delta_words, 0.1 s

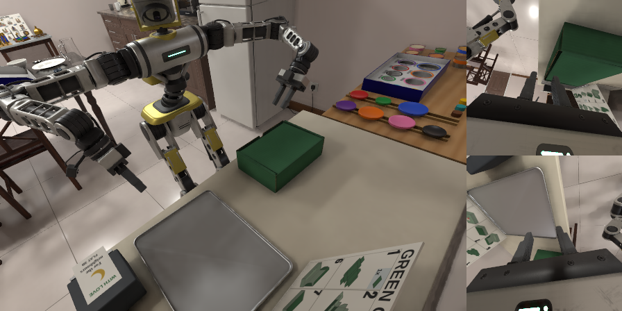R -303 453 453, 45 88 -12, -56 39 73, 46. L 131 456 833, -54 71 -45, 64 0 -77, 30. Base. Camera 604, -6 64 77, 99 10 0

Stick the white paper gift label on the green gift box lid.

R left 28 down 5 near 39 tipnear 8 cw 1 tipright 3 B500500500
